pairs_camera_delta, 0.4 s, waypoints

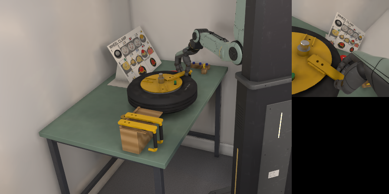R 210 -141 1837, 8 88 47, -55 -35 75, 25, tips 20 33 148, 31 78 150, 9 78 150, -13 52 67. Base. Camera 1647, -8 -88 -47

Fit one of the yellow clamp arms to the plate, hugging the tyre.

position x=+0 y=+0 z=+0 grip=-12 thumb thumb_x=+0 thumb_y=-1 thumb_z=+0 index index_x=+0 index_y=+1 index_z=+0 middle middle_x=+0 middle_y=+1 middle_z=+0 ring ring_x=+0 ring_y=+0 ring_z=+0 | base forward=+0 left=+0 turn_left=+0.0
